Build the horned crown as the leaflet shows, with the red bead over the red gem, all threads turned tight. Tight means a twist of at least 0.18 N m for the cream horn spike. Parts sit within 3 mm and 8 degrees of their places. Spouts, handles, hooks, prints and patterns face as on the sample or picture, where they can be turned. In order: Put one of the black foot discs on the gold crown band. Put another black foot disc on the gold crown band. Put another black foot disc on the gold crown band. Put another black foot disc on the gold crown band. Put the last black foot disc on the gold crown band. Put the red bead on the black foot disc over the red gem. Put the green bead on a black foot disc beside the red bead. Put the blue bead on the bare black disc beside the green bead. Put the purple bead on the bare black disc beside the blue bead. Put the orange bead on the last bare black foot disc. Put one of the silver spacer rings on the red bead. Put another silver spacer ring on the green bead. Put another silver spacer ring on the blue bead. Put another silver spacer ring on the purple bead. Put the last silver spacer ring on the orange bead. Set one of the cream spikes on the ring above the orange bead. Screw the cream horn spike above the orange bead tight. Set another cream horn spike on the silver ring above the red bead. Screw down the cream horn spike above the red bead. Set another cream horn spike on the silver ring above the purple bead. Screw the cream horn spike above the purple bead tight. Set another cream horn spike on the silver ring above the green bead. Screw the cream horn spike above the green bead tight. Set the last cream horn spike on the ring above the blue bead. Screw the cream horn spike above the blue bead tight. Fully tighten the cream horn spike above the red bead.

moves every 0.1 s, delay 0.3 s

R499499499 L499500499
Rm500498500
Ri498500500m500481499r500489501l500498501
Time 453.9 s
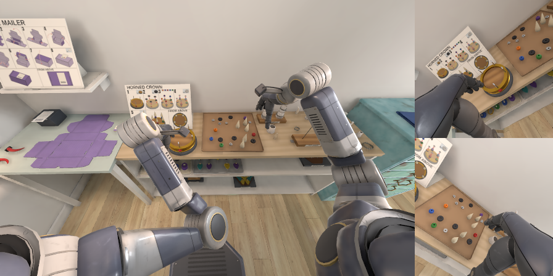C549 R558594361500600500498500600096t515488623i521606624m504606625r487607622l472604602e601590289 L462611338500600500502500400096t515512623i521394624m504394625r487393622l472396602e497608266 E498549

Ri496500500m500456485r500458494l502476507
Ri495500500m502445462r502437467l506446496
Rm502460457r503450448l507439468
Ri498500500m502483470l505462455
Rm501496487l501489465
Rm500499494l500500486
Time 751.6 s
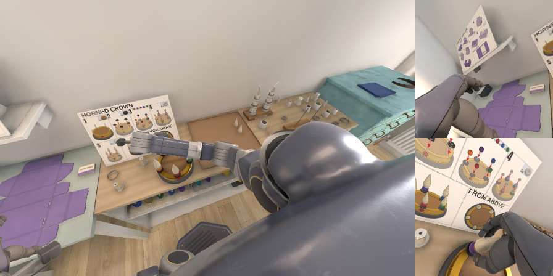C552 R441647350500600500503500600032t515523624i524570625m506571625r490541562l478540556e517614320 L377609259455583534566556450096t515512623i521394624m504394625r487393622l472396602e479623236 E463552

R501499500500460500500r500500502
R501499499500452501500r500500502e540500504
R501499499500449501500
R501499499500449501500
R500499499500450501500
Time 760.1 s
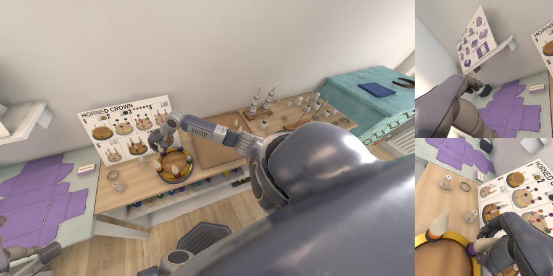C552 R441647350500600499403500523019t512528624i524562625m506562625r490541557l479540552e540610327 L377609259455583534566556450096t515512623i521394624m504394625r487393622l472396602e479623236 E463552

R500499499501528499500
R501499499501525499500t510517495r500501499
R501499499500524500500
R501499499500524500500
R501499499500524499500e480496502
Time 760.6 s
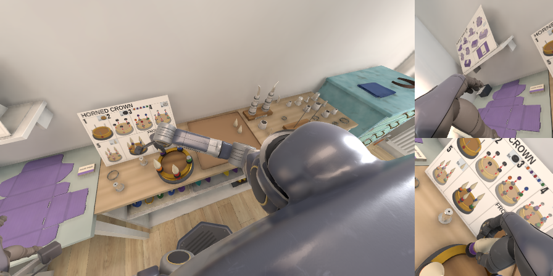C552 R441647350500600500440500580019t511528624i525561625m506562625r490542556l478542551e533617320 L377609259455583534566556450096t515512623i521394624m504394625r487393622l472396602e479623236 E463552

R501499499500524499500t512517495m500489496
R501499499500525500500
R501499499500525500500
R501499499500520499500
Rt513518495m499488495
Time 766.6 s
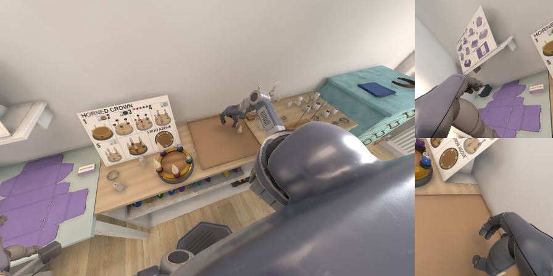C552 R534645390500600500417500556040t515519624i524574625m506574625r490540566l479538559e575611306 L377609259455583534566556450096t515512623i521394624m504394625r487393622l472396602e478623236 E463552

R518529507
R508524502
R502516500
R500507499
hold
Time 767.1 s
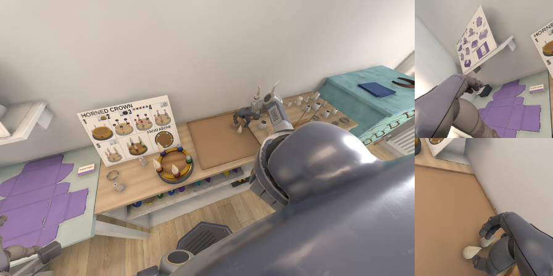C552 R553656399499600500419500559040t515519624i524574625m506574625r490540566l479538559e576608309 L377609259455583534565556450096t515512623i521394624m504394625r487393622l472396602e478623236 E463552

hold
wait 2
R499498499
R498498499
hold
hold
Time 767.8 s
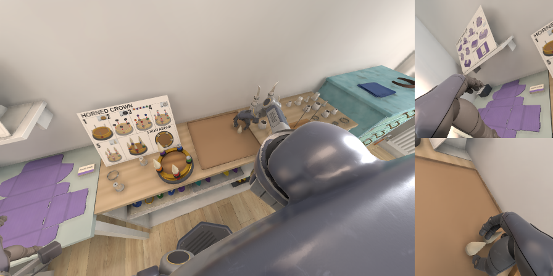C552 R554660399500600500419500559040t515519624i524574625m506574625r490540566l479538559e575609309 L377609259455583534566556450096t515512623i521394624m504394625r487393622l472396602e478623236 E463552

R500505498500501500500
R500511498
R500517498
R500519498t500503500i500497500m500496500
R500515498t500504500i500496500m500495500
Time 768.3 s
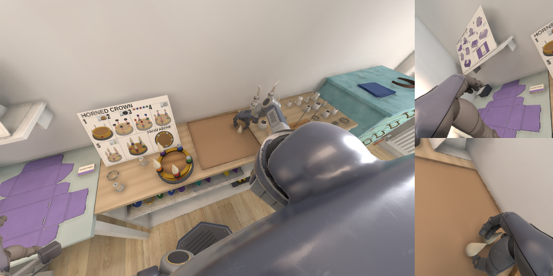C552 R553661399500600500420500559040t515519624i524574625m506574625r490540566l479538559e575609309 L377609259455583534566556450096t515512623i521394624m504394625r487393622l472396602e478623236 E463552

R500509499t500504500m500495500
R500504499t500503500i500496500m500495500
Rt500503500m500495500
Rt500503500i500496500m500495500
Rt500503500i500496500m500495500
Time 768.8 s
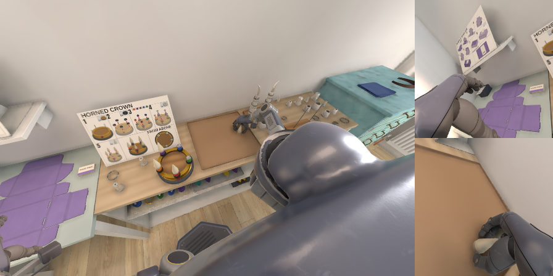C552 R553670398500600500420500560032t515523624i524571625m506570625r490540566l479538559e573611310 L377609259455583534566556450096t515512623i521394624m504394625r487393622l472396602e478623236 E463552

Rt500503500m500495500
Rt500499500i500496500m501500500
Ri500496500
R500493499i500496500
R500486499t500508499i500499500m500496499l500501500
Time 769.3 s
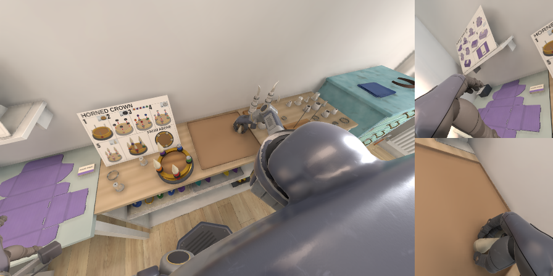C552 R553670399500600500420500560023t515526624i524565625m506563626r490540566l479538559e573611310 L377609259455583534566556450096t515512623i521394624m504394625r487393622l472396602e478623236 E463552

R500473499t501515497i499498499m499492498r500500497l500501498
R499461498t502520495i499495498m499491497l501500497e512491500
R496458495t501514496m499492497r500500497l501501497
R492464492500499500500t501510497i499495498m500493497r500500497l501501498
R489474490500493500500r500500497l500500498
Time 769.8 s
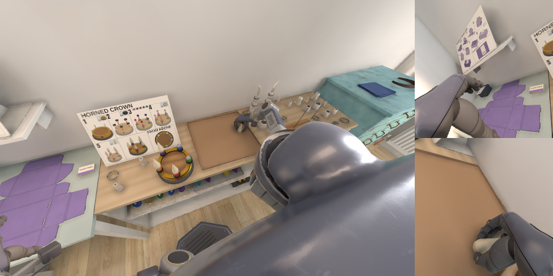C552 R553664399500600500420500560022t515527624i524564626m507563626r490540565l479539559e574610309 L377609259455583534566556450096t515512623i521394624m504394625r487393622l472396602e478623236 E463552

R487483489500486500500r500500497l500500498
R484490487500483500500t500511498m500494498r500500497l500500498
R483493485499482500500
R481495483499482500500r500501498l500501498
R479496482500482500500e499497504
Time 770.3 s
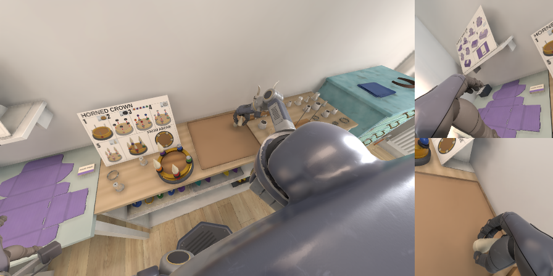C552 R549648395500600500414500551021t516527624i523563625m506562625r490540560l479540555e578607309 L377609259455583534566556450096t515512623i521394624m504394625r487393622l472396602e478623236 E463552

R479497482500482500500
R480496482500482500500r499501499l500501499
R479496482500483501500
R479497482500483501500
R479497482500482500500r500501499
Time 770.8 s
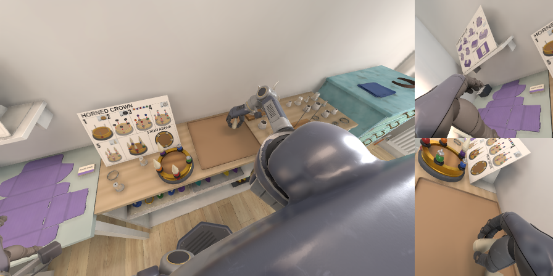C552 R538645387501600500402501519021t516527624i523563625m507562625r491541558l479541552e577606311 L377609259455583534566556450096t515512623i521394624m504394625r487393622l472396602e478623236 E463552

R479496482499482500500
R480496482499483500500e496496508
R480497482500483500500e496496508
R480497482500482500500
R479496482500482500500
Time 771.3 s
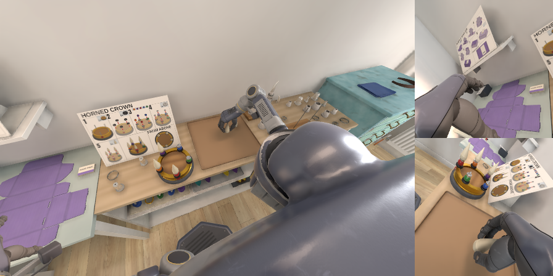C552 R527644378500600500401500485021t516527624i523563625m507562625r490542556l478542551e574606314 L377609259455583534566556450096t515512623i521394624m504394625r487393622l472396602e478623236 E463552

R479496482500483500500
R479496482500483500500
R479497482500482500500
R480497482500482500500t499511497r500501499
R480496482500483500500
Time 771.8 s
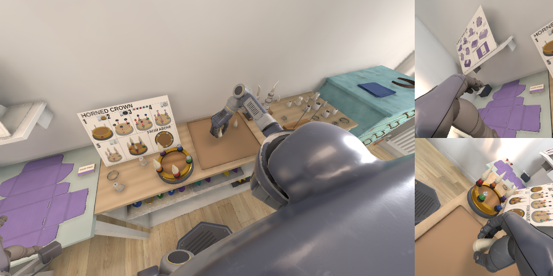C552 R515642369500600500412500453021t516527624i523563625m507562625r490542556l478542551e571605318 L377609259455583534566556450096t515512623i521394624m504394625r487393622l472396602e478623236 E463552

R479496482500483500500e490494512
R479497482499482500500e491489514
R479497482499482501500e491486515
R479496483500483501500e491485516
R480496482500483500500e489485516
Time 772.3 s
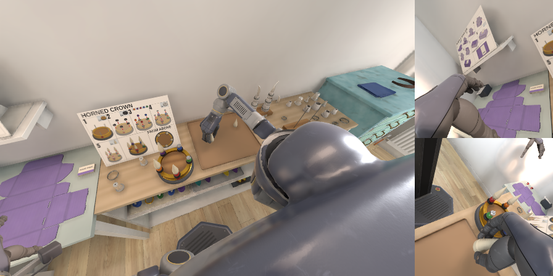C552 R504641360501600500432501427021t515527624i523563625m507562626r490543556l478542551e565603324 L377609259455583534566556450096t515512623i521394624m504394625r487393622l472396602e478623236 E463552

R480497482500483500500e485488514
R479497482500482500500e482487514
R479496482500482500500e481485515
R480497482500483500500e479487513
R481497483500483501500m499493497e478487512
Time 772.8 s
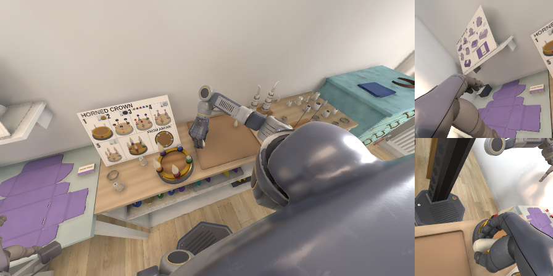C552 R492639351500600500460500408021t515527624i523563625m507562626r490543556l478542551e559595332 L377609259455583534566556450096t515512623i521394624m504394625r487393622l472396602e478623236 E463552

R482498484500483501500t501511497e477486512
R485500486500484500500t501512497e477490509
R487502488500486500500t501511497e479495506
R490506491500492500500
R493508493
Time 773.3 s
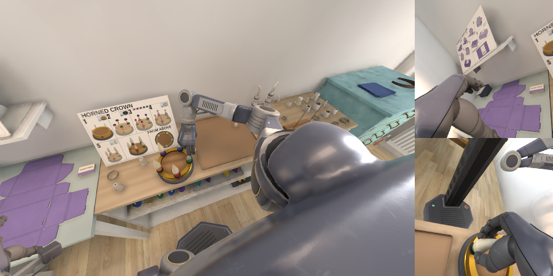C552 R481638342500600500493500400021t515527624i523563625m506562625r490543556l478542551e549588340 L377609259455583534566556450096t515512623i521394624m504394625r487393622l472396602e479623236 E463552

R497506496
hold
hold
hold
hold
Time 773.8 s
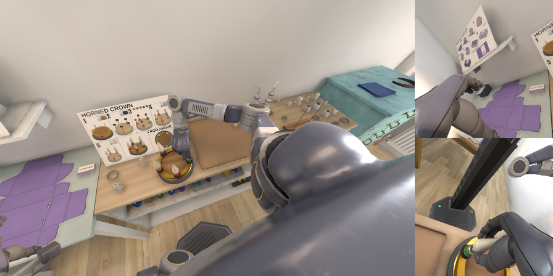C552 R477641338500600500506500400021t515527624i523563625m506562625r490543556l478542551e542587341 L377609259455583534566556450096t515512623i521394624m504394625r487393622l472396602e478624236 E463552

R500501499
R501503500
R501504500
R500505499
R500505499
R500505499
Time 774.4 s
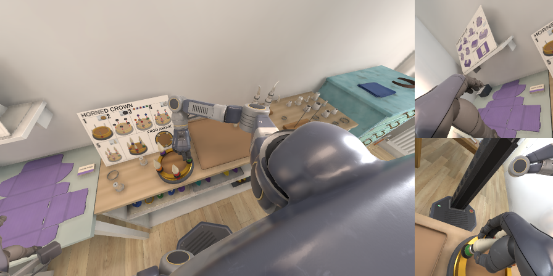C552 R477642339500600500506500400021t515527624i523563625m506562625r490543556l478542551e542588341 L377609259455583534566556450096t515512623i521394624m504394625r487393622l472396602e478624236 E463552

R500505499t499511497
R500505499
R501504499
Rt500512497
R500499499t500515496i499495499m500493497
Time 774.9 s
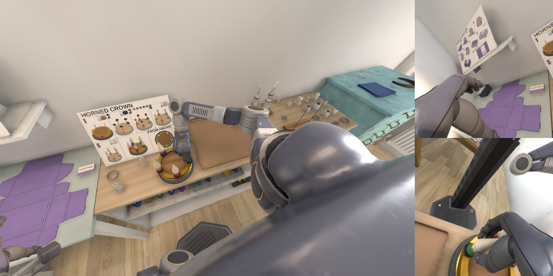C552 R477645339500600500506500400021t515527624i523563625m506562625r490543556l478542551e542589340 L377609259455583534566556450096t515512623i521394624m504394625r487393622l472396602e478624236 E463552

hold
Rt500516496i499494499
Rt500515496
Rm500492497
hold
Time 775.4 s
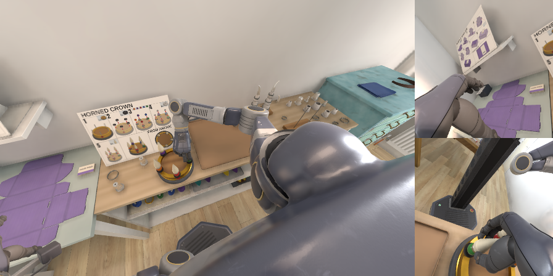C552 R477645339500600500506500400020t515527624i523563625m506562625r490543556l478542551e542589340 L377609259455583534566556450096t515512623i521394624m504394625r487393622l472396602e478624236 E463552

Rt500513497i500495498m500494498
R500500499500502500500t500510498i500497499m500495499
R500500499500506500500
R500500499501513500500m500494498
R500500500501521500500t500512497i499496499
R500500500500533500500t501513496i499495498m500493497e528512489
R500501499500544500500t501514496
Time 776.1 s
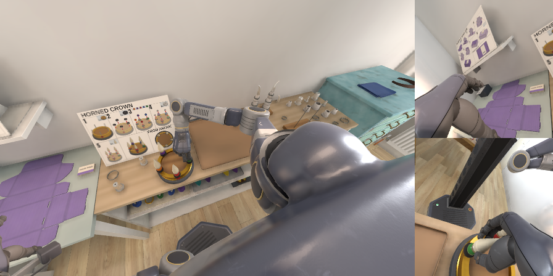C552 R477645339500600500499500400021t514527624i524563625m506562625r490543556l478542551e543590340 L377609259455583534566556450096t515512623i521394624m504394625r487393622l472396602e478624236 E463552

R501500499500549500500t501513497e542518475
R501500500500550500500i499495499
R501500500501550500500
R501500499501551500500e532518467
R501500499500551500500
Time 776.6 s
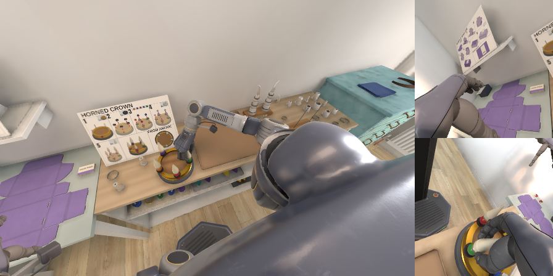C552 R476646339500600500432500426021t513527624i523563624m507563625r490543556l478542551e559598332 L377609259455583534566556450096t515512623i521394624m504394625r487393622l472396602e478624236 E463552

R501501499500550500500t503512497m499491497
R501501499500550499500
R501501498500550499500
R501501498501550500500
R501500498501550499500
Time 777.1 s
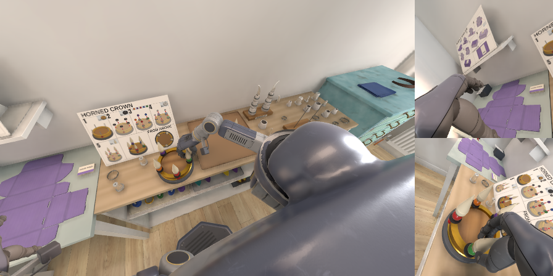C552 R476645339500600500401500512020t514528624i523564625m506563625r490543556l478542551e573608314 L377609259455583534566556450096t515512623i521394624m504394625r487393622l472396602e478624236 E463552

R501500498500550499500
R500500499500550499500
R501500498500542499500
R501501497500532499500t502512498i499495499m500494498
R501500497500518499500t501505499i500498499m500497499
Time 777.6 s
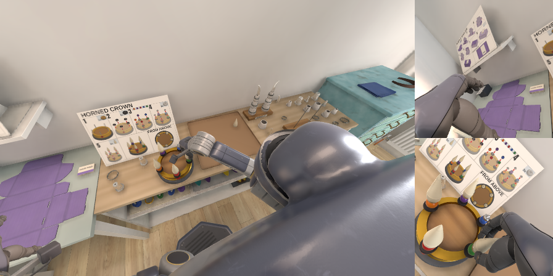C552 R476645339499600500452500588021t515527624i523563625m506562625r490543556l478542551e561625297 L377609259455583534566556450096t515512623i521394624m504394625r487393622l472396602e478624236 E463552

R501500497500506499500t500499500i500501500m500501500
Rt500498500i500502500m500501500
Rt500497500i500503500m500502500
Rt500496500i500503500m500503500
Rt500498500
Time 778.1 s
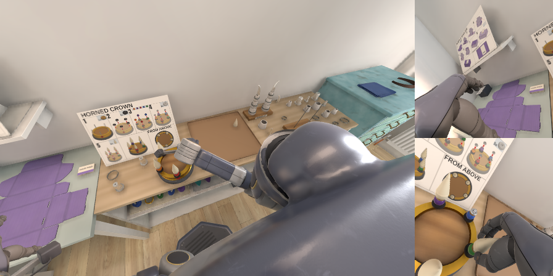C552 R476645339499600500490500599023t514526624i524565625m506564626r490543556l478542551e547630294 L377609259455583534566556450096t515512623i521394624m504394625r487393622l472396602e478624236 E463552

Rm500502499
Ri500501500m500503500r500499502l500499501
R500502500500496500500i500501500r500498504l501498503
R500505500500490500500i500501500r500497505l501498506
R500504499500484500500t501501500r500499506l500500504
R500501499500478500500l500500502e522493502
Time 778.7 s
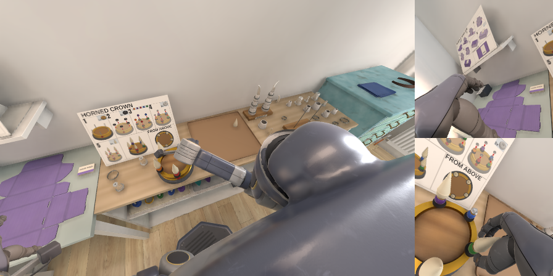C552 R476645339500600500490500599030t514523624i524568625m506568625r490543556l478541551e547630294 L377609259455583534566556450096t515512623i521394624m504394625r487393622l472396602e478624236 E463552

R500499500500467500500r500500504l500500502
R501499500500457500500r500500502
R501500499500452500500r500500502l500500502
R501500499500450500500
R500499499499450501500
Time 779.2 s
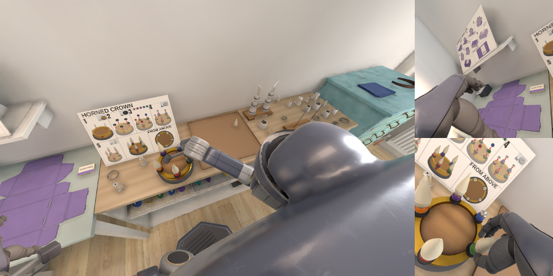C552 R476647339500600500454500589030t515524624i524569625m506570626r490541564l478540557e557627294 L377609259455583534566556450096t515512623i521394624m504394625r487393622l472396602e478624236 E463552

R500498499499451501500
R500498500500451501500l501499501
R499498500500450501500
R499498500500450501500
R499498499500450501500
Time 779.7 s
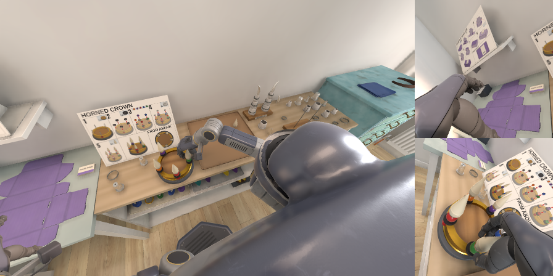C552 R476648339501600500401501516030t515524624i524569625m506570626r490541566l478540559e574609312 L377609259455583534565556450096t515512623i521394624m504394625r487393622l472396602e478624236 E463552

R499499498500450500500
R499499498500450500500
R499499498500450500500e457481527
R499499498500451500500t500502500i500498500m500497500
R499499499500459500500t500505500i500495500m500494500
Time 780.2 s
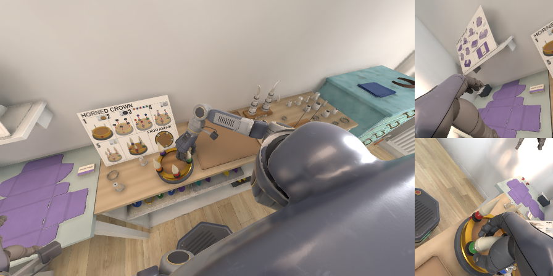C552 R476647339501600500429501430030t515524624i524569625m506570626r490541566l479539560e562598330 L377609259455583534565556450096t515512623i521394624m504394625r487393622l472396602e478623236 E463552

R500499499500470500500
R501500499500483500500t500499500i500495500m500494500e485492505
Rt500501500i500499500m500499500
Rt500506498i500498499m500498498l500500499
Rt501513497i499496499m500496498r500500497l500500498
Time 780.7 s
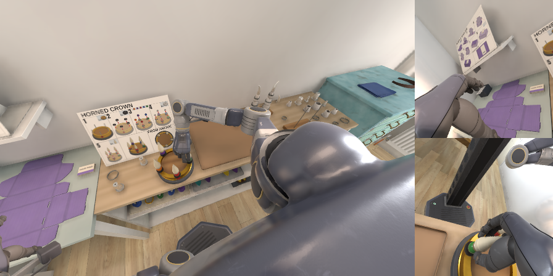C552 R476647339500600500501500400024t515527625i524566625m506565626r490541566l479539560e543590340 L377609259455583534566556450096t515512623i521394624m504394625r487393622l472396602e478624236 E463552

Rt501516496i499494498m500494497l501500497
R500499499r500500497
R500499499500504500500i499493498m500493498r500500497l501501497
R500499499500514500500r500500497
R501499498500526500500r500500497l500500498
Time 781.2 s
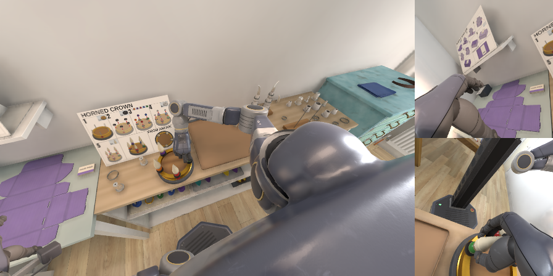C552 R476647339500600500506500400021t515528624i524565625m506564625r490540564l479539558e541589341 L377609259455583534566556450096t515512623i521394624m504394625r487393622l472396602e478623236 E463552

R501499498501539500500m499493497r500500497l500500498e535513487
R501499499501548500500
R501499499500551500500t503514496r500501497l500501498e544517475
R500499499500551501500
R500500499500551500500e537516469
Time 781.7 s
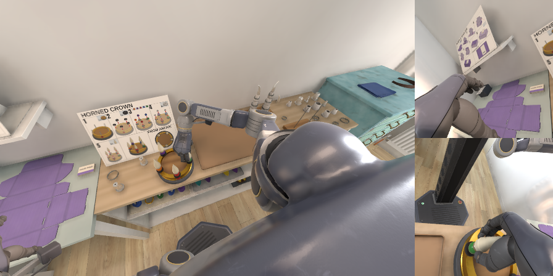C552 R476647339501600500469500405020t514528624i524564625m507563625r491540559l479539554e551593337 L377609259455583534566556450096t515512623i521394624m504394625r487393622l472396602e478623235 E463552

R500499498500552500500r499501499l500501499
R500499498500551500500
R500500498501551500500
R500500497501551500500r500502499
R500499498500551500500
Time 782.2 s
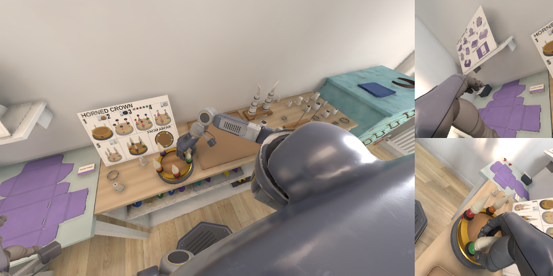C552 R476648339501600500404501472020t515528624i523564625m506563625r490541557l479541552e571602321 L377609259455583534566556450096t515512623i521394624m504394625r487393622l472396602e478623236 E463552

R499499498500551500500
R499499498501552500500
R499499498501552499500
R499499499501547499500
R499499498501538499500
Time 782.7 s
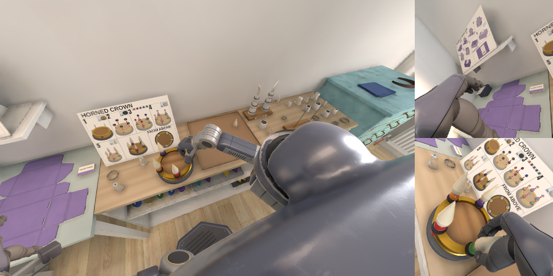C552 R476647339500600499422501562020t515528624i523564625m506563625r490543556l478541551e570617303 L377609259455583534566556450096t515512623i521394624m504394625r487393622l472396602e478623236 E463552

R500499498500526499500t502509498i500497499m500497499
R500499498500512500500t501502500i500499500m500499500
Rt501499500i500501500m500501500
Rt501498500i500503500m500502500
Rt501497500i500504500m500504500
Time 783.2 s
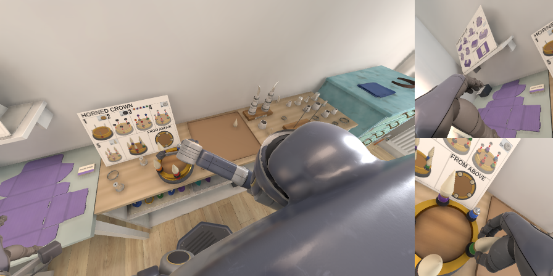C552 R476647339500600500487500599021t514528624i523564625m506563625r490543556l478541551e549630294 L377609259455583534566556450096t515512623i521394624m504394625r487393622l472396602e478623236 E463552

hold
R500500499500500499500
Ri500501500m500502500r500498504l500500503
R501500499500496500500i500501500r500499503l500499503
R501500499500486500500r500498507l501498506e514498500
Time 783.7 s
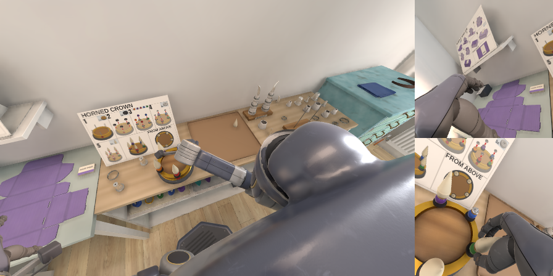C552 R476647339499600500490500599028t515524624i524568625m506567625r490543556l478541551e548630294 L377609259455583534566556450096t515512623i521394624m504394625r487393622l472396602e478623236 E463552

R501499500500474500500i500501500r500499504
R500499500500461500500r500500504l500500503e539484512
R500500499500452500500r500500502l500500502
R501500498500449500500r500500502l500500502
R501499498500448501500
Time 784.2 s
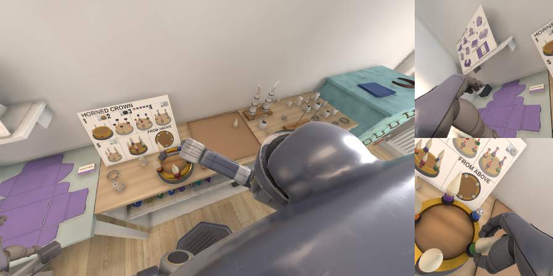C552 R476647339500600500469500595031t515524624i524569625m506569626r490541562l479539557e553628294 L377609259455583534566556450096t515512623i521394624m504394625r487393622l472396602e478624236 E463552

R501499499499448501500r500499501
R500499500499449500500r500499501
R499498501500449501500r500499501
R498498500500449501500
R499498499500449501500
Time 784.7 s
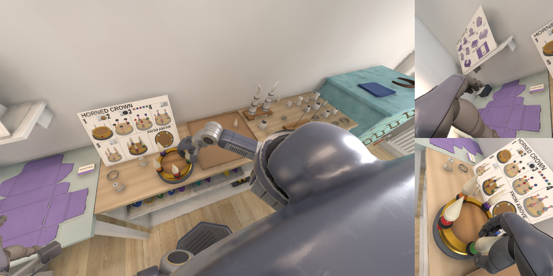C552 R476648339501600500405501531031t515523624i524570625m506569626r490541565l479539559e574610310 L377609259455583534565556450096t515512623i521394624m504394625r487393622l472396602e478624236 E463552

R499498498500449501500
R499499498499448501500
R499499498500448500500
R499499498500449500500e454481525
R499499499500453500500t500505500i500495500m500495500
